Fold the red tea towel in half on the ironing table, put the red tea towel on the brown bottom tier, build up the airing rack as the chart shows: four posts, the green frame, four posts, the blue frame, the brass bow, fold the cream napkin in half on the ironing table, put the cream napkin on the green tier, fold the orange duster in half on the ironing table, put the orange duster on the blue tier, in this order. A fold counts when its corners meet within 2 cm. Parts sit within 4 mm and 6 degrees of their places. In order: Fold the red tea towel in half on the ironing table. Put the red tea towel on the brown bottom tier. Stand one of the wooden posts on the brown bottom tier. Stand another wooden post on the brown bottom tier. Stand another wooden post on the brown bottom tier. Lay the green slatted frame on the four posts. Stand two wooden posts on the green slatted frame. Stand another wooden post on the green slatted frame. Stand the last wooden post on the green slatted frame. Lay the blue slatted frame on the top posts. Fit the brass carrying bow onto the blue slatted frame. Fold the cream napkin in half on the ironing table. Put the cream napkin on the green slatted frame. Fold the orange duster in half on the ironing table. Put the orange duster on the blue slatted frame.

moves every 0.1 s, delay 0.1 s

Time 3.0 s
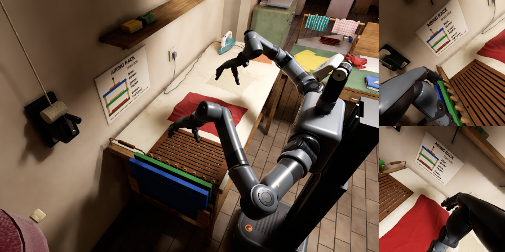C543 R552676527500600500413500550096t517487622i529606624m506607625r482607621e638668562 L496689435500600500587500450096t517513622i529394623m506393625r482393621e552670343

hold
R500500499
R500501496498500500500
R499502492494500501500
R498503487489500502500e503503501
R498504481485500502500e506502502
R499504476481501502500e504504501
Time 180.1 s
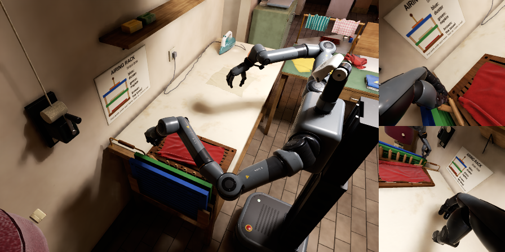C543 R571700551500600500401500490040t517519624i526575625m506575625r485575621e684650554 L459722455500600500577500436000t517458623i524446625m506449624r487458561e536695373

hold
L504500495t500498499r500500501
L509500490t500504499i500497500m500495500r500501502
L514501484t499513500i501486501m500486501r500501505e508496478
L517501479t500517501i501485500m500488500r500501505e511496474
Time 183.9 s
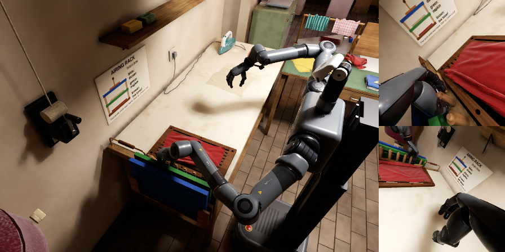C543 R571700551500600500401500490040t517519624i526575625m506575625r485575621e684650554 L473741438500600500577500437027t517475624i525431625m506432624r487460567e549700352

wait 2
Lt500493500i500505500m500504500
hold
Lt500493500i500505500m500504500
Lt500494500i499505500m500505500
Lt500495500i500505500
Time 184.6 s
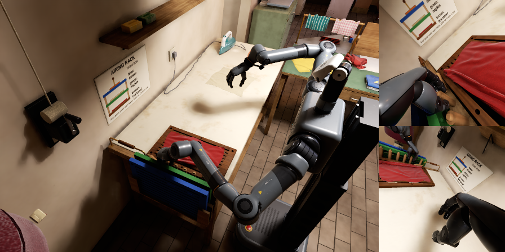C543 R571700551500600500401500490040t517519624i526575625m506575625r485575621e684650554 L473741438500600500577500437016t517468624i525436625m506436624r487460567e549700352

Lt500500499i499506500m500502500
Lt501489496i500505498m500503498r500500499
Lt503477491i499509496m500508496r500500497
Lt503473489i499510495m500510495
Lt502479493i499509497m500508497r500500497
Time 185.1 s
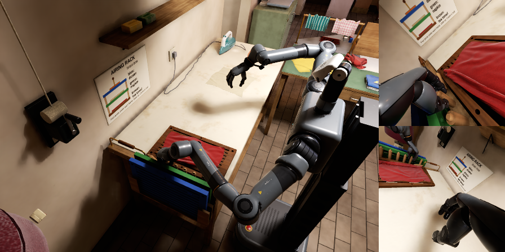C543 R571700551500600500401500490040t517519624i526575625m506575625r485575621e684650554 L473741438500600500577500437012t517466623i525439625m506438624r487460566e549700352

Lr500500497
Li499511496m500509496r500500497
Lr500500497
Lt503480492m500510496r500500497
Lt503479492m500510496
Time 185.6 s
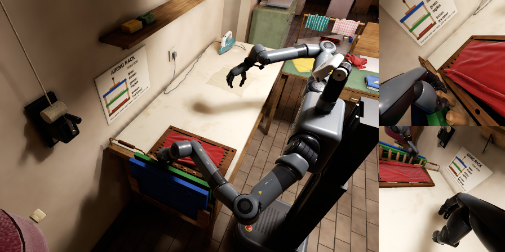C543 R571700551500600500401500490040t517519624i526575625m506575625r485575621e684650554 L473741438500600500577500437011t517465623i525438624m506438624r487460561e549700352

Lt503478491r500499497
Li499512496
Lt503477491m500511495
Li499513496r500499499
L500498500t503476490i499513495
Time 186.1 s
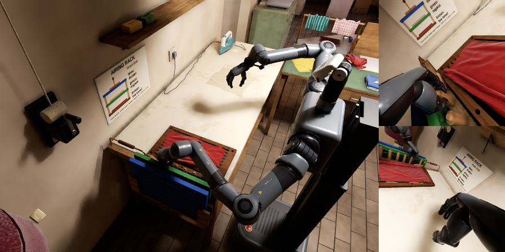C543 R571700551500600500401500490040t517519624i526575625m506575625r485575621e684650554 L473741438500600500577500437011t517465623i525438625m506438624r487459557e549700352

L500496500m500512495r500499499
L500495500t503475490i499514495
L500495500
L500494500t503474489
L500494500m500513494
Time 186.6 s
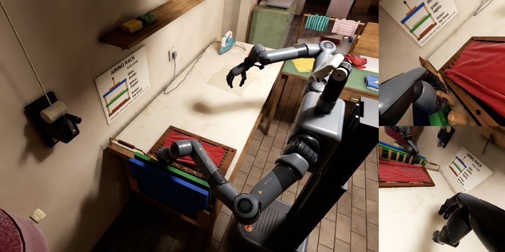C543 R571700551500600500401500490040t517519624i526575625m506575625r485575621e684650554 L473739438500600500577500437010t517465623i525438624m506438624r486457556e548699352

L500495500
L501495500
L501496500
L500498500
hold
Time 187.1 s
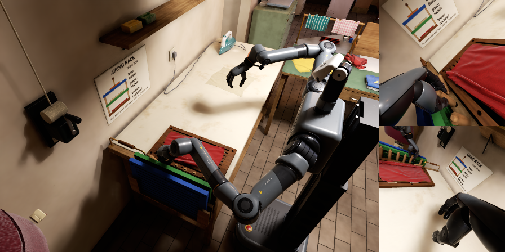C543 R571700551500600500401500490040t517519624i526575625m506575625r485575621e684650554 L473737438500600500577500437010t517465623i525438624m506438624r486457556e548698352

hold
hold
L501492501
L501483502
L501476504
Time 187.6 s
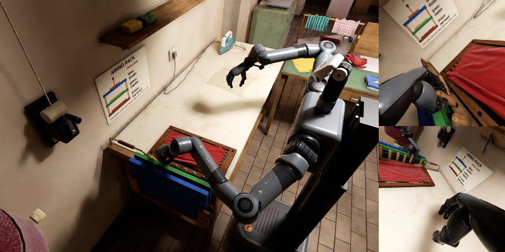C543 R571700551500600500401500490040t517519624i526575625m506575625r485575621e684650554 L473733438500600500577500436010t517465623i525438624m506438624r486457556e548697352

L502472508
L503475517
L504482525
L503489530
L502493532
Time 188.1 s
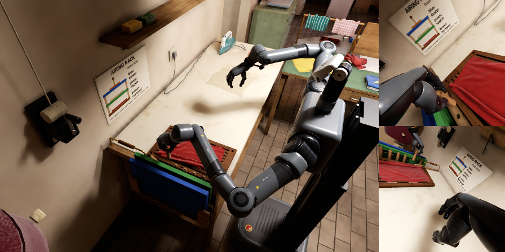C543 R571700551500600500401500490040t517519624i526575625m506575625r485575621e684650554 L475722447500600500577500436010t517465623i525438624m506438624r486457556e544695357

L501494532
L501495532
L500497532500500500500
L500498533
L500498533
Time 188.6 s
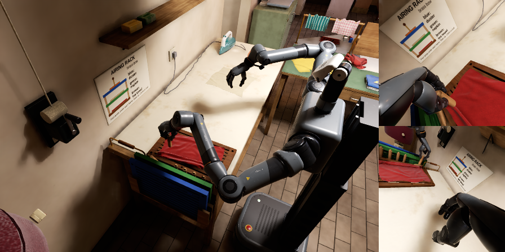C543 R571700551500600500401500490040t517519624i526575625m506575625r485575621e684650554 L475720467500600500577500437010t517465623i525438624m506438624r486457556e536697374

L500499532
L500500532e493497526
L499500532
L499500532
L499501532
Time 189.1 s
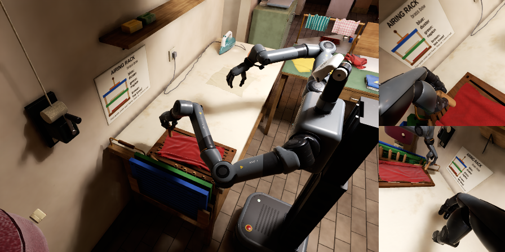C543 R571700551500600500401500490040t517519624i526575625m506575625r485575621e684650554 L475720484501600500577499436010t517465623i525438624m506438624r486457556e533696390

L498501532
L499502533
L499502533
L498502532
L498503531
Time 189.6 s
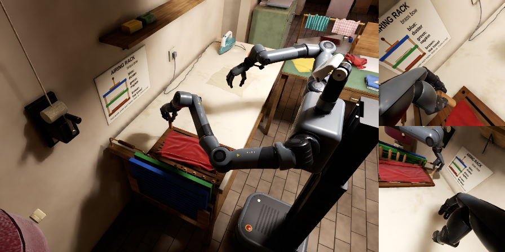C543 R571700551500600500401500490040t517519624i526575625m506575625r485575621e684650554 L474721503501600500577499437010t517465623i525438624m506438624r486457556e533694408

L498505530
L499511522
L500516512
L499515504
L499512500t504475490i499515495
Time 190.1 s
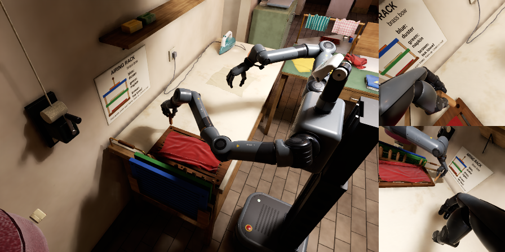C543 R571700551500600500401500490040t517519624i526575625m506575625r485575621e684650554 L474727513500600500577500437010t517465623i525438624m506438624r486457556e535694418

L501507499
hold
hold
hold
L500503499501500501500
L500506499502500501500
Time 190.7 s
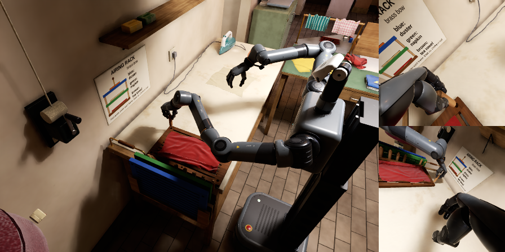C543 R571700551500600500401500490040t517519624i526575625m506575625r485575621e684650554 L474729513500600500577500437010t517465623i525439625m506438624r486457556e535695417

L501508499502500501500
L501506499502500502500
L501504499
hold
hold
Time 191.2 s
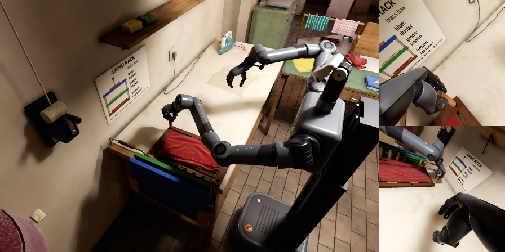C543 R571700551500600500401500490040t517519624i526575625m506575625r485575621e684650554 L474732512498600503577504437010t517465623i525439625m506438624r486457556e536698415

hold
L500501500
hold
L500502499
L500502499
L500502500
L500502500
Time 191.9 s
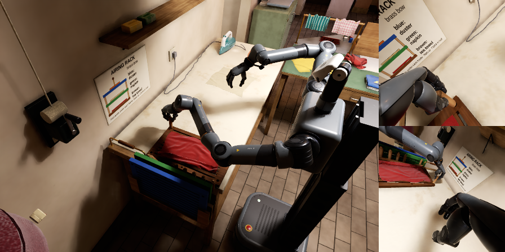C543 R571700551500600500401500490040t517519624i526575625m506575625r485575621e684650554 L474733512498600503577504437010t517465623i525439625m506438624r486457556e536698415

L500502500
L500502500
L500502500
L500502499
hold
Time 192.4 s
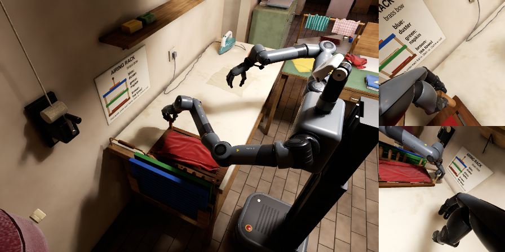C543 R571700551500600500401500490040t517519624i526575625m506575625r485575621e684650554 L474734512498600503577504437010t517465623i525439625m506438624r486457556e536699415

L500501500
L500502500
L500502500
L500502500
L500502500
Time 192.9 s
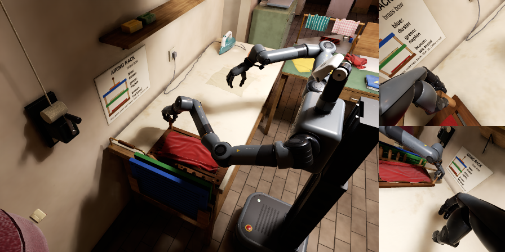C543 R571700551500600500401500490040t517519624i526575625m506575625r485575621e684650554 L474735512498600503577504437010t517465623i525439625m506438624r486457556e536699415

L500502500
L501502500
L501502500
L500503500
hold
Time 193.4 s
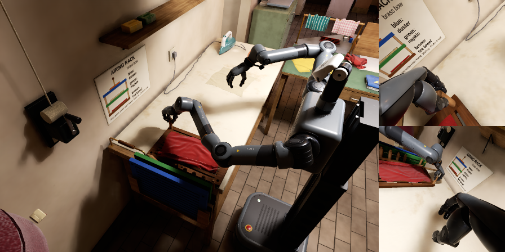C543 R571700551500600500401500490040t517519624i526575625m506575625r485575621e684650554 L474736512497600503577504437010t517465623i525439625m506438624r486457556e536699415

L500500500
hold
hold
hold
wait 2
Lt503480492i499512495m500510495
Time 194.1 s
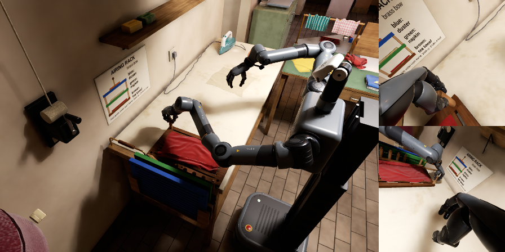C543 R571700551500600500401500490040t517519624i526575625m506575625r485575621e684650554 L474736512498600503577504437010t517465623i525439625m506438624r486457556e536699415

Lt501492498i500505499m500504499
Lt500501500i500499500m500499500
Lt500501500
Lt500501500i500498500m500498500
Lt500501500i500498500m500498500
Lt500503500i500496500m500496500
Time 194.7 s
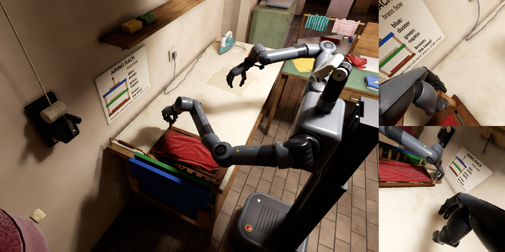C543 R571700551500600500401500490040t517519624i526575625m506575625r485575621e684650554 L474736512498600503577504437015t517468624i525437625m506436624r486457556e536699415

hold
Lt500504500i500498500m500498500r500501502
Lm500501500r500501505
Lr500500506
Lr500501505
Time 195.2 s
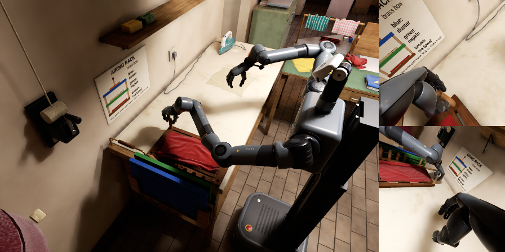C543 R571700551500600500401500490040t517519624i526575625m506575625r485575621e684650554 L474736512498600503577504437022t517472624i525433625m506433624r487458559e536699415

Lr500501505
Lr500501504
Li500501500r500501503
hold
Lr500500501
hold
L500499500
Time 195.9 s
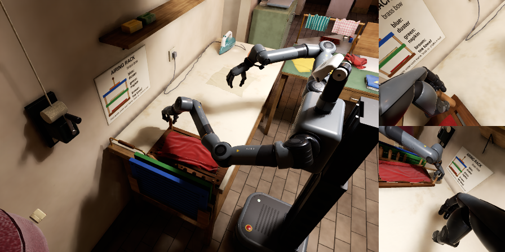C543 R571700551500600500401500490040t517519624i526575625m506575625r485575621e684650554 L474736512498600503577504437022t517472624i525434625m506434624r487460566e536699415

L500497500
L499495500499500499500
L499494500
L500494500499500499500
L500494500499500499500
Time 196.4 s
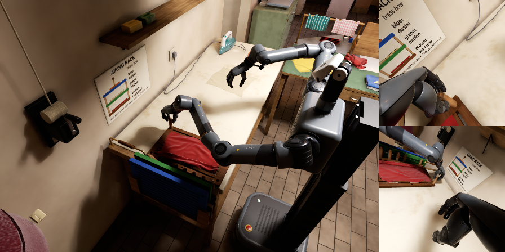C543 R571700551500600500401500490040t517519624i526575625m506575625r485575621e684650554 L474733512499600502577502437022t517472624i525434625m506434624r487460567e536698416

L499494500499500499500
L499495500
L500496500499500500500
L500497500499500500500
hold
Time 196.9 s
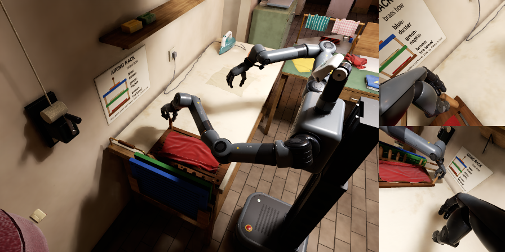C543 R571700551500600500401500490040t517519624i526575625m506575625r485575621e684650554 L474731512500600500577500437022t517472624i525434625m506434624r487460567e536696417

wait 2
Lt500495500i499506500m500504501
hold
Lt500495500i499506500m500504500
Lt500499500i500502500m500506500
Lm500506500
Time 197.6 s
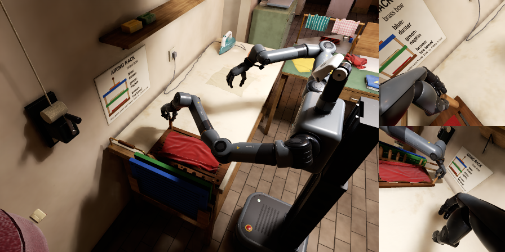C543 R571700551500600500401500490040t517519624i526575625m506575625r485575621e684650554 L474731512500600500577500437015t517469624i525439625m506438625r487460567e536696418

Lm500503500
Lt501488497i499507498m500503498r500500499
Lt502478493i499511496m500506496r500500497
Lt502480493
Lt502479493i499512496m500508496r500500497
